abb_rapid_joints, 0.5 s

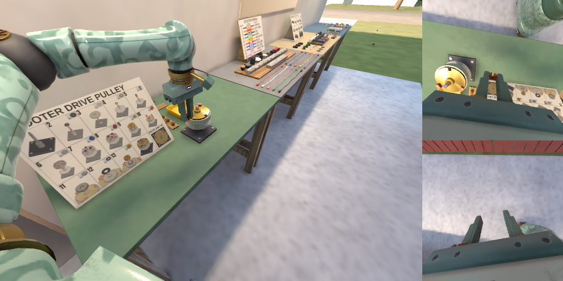R joints 107 83 -97 126 124 -136 3, 368 -458 182, 1 -42 -91, -100 2 -2, 46. L joints 115 44 -104 92 136 -107 147, 525 254 217, 1 1 -100, -92 39 0, 17. Torso joints 321. Base. Camera 150 28 521, 67 25 -70, 35 -94 0
T_ROB_R: MoveAbsJ [106.5,82.6,-97.4,126.3,124.1,-136.5,3.2], vmax, fine, tool0;
T_ROB_R: g_MoveTo 46.2;
T_ROB_L: MoveAbsJ [115.3,44.3,-103.9,91.9,136.0,-106.9,147.0], vmax, fine, tool0;
T_ROB_L: g_MoveTo 16.8;
Set_torso [321.4];
Set_base [0.0,0.0,0.0];

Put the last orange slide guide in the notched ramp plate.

T_ROB_R: MoveAbsJ [106.5,82.7,-97.3,126.3,124.0,-136.5,3.2], vmax, fine, tool0;
T_ROB_L: MoveAbsJ [115.4,44.3,-103.9,91.9,136.0,-107.0,147.1], vmax, fine, tool0;
T_ROB_L: g_MoveTo 0.0;
Set_base [53.6,-14.6,3.4];
